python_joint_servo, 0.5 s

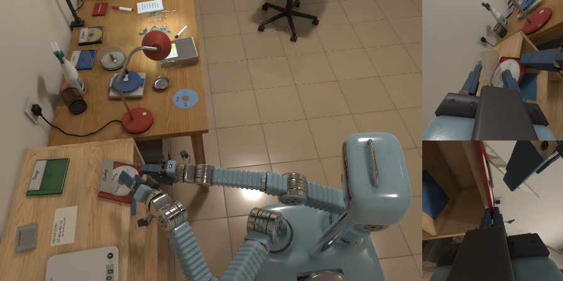R joints -78 79 -4 29 -16 1 -74, 257 631 865, 23 97 -1, 0 1 100, 7. L joints -26 -66 -27 111 -83 49 -40, 193 661 934, 74 64 -21, 15 -46 -87, 52. Torso joints 244. Camera -292 395 1871, 54 -2 -84, -10 -99 -4
right.servo_j([-1.365, 1.383, -0.070, 0.509, -0.283, 0.024, -1.297])
right.gripper.move(0.007)
left.servo_j([-0.454, -1.144, -0.471, 1.940, -1.445, 0.855, -0.697])
left.gripper.move(0.052)
torso.move(0.244)

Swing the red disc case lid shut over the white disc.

right.servo_j([-1.364, 1.385, -0.069, 0.505, -0.283, 0.025, -1.297])
left.servo_j([-0.508, -1.220, -0.477, 1.983, -1.419, 0.882, -1.211])
